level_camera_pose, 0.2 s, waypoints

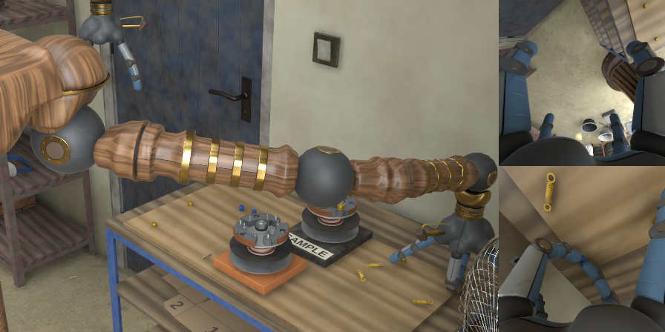R 490 882 1254, 0 100 0, 49 0 87, 12, tips 0 -15 163, 146 0 157, 0 16 163, -145 0 158. L -386 587 1787, 0 100 0, 87 0 -50, 195, tips 0 110 179, 110 0 179, 0 -110 179, -110 0 179. Camera 900, 1 43 90, 100 -2 0
R622720563500600500549500587012t500500500i500500500m500500500r500500500 L404647697500600500587500450195t500500500i500500500m500500500r500500500

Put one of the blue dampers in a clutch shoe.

R622720563500600500549500587004t500504500i500500499m500496500
